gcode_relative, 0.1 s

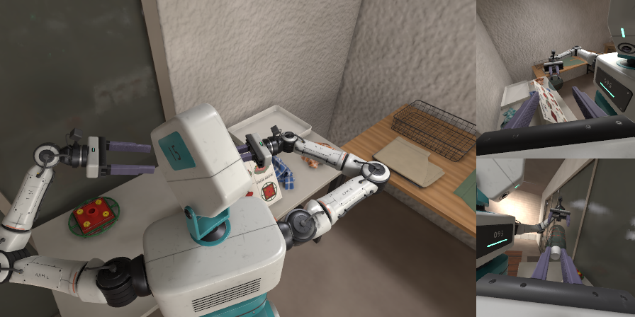R 363 -105 408, -2 100 -1, 100 2 3, 25. L 361 116 482, 0 -94 -35, -100 0 -1, 85. Base. Camera -359 70 1120, 69 -23 -69, -32 -95 0

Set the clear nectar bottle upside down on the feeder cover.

T1 G91 G1 X0.0 Y0.0 Z0.0 A0.0 B0.0 C0.0 S0.0
